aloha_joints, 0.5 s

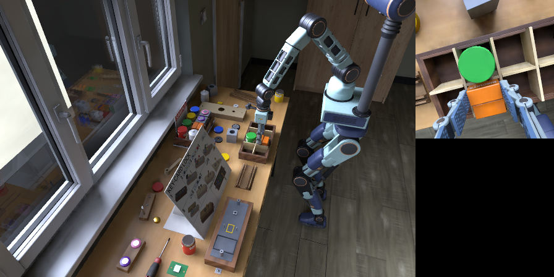R joints -35 37 5 110 -5 34 43, 386 293 93, -1 0 -100, -1 -100 0, 54. Torso joints 355. Base. Camera 214 1586 1214, 26 -71 -66, -95 -31 -3
[-0.608, 0.645, 0.092, 1.922, -0.082, 0.585, 0.756, 0.39, 0.355, 0.000, 0.000, 0.000]

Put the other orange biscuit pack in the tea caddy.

[-0.610, 0.659, 0.089, 1.923, -0.084, 0.569, 0.758, 0.39, 0.355, 0.000, 0.000, 0.000]
